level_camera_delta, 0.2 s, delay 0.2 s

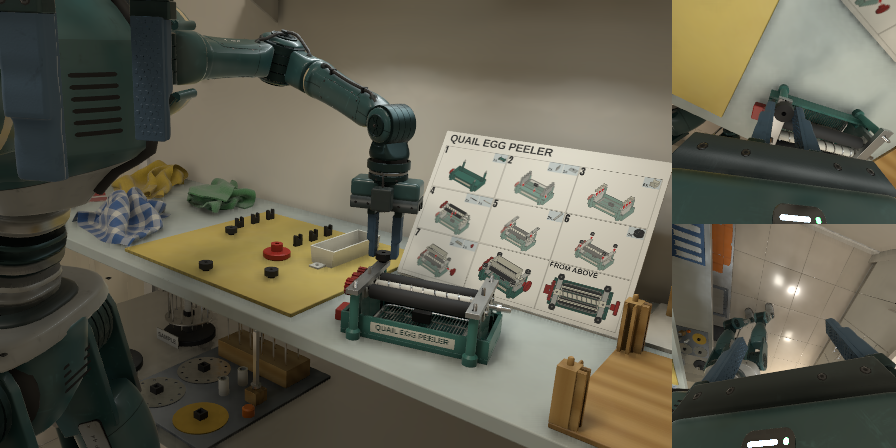R -123 61 358, 0 100 0, -16 0 -99, 110. L 94 349 1036, 0 100 0, 95 0 -30, 26. Base. Camera 1304, 1 28 96, 100 -4 0

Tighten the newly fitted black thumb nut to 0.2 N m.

R500500500 L500499500501603500474 B500500500
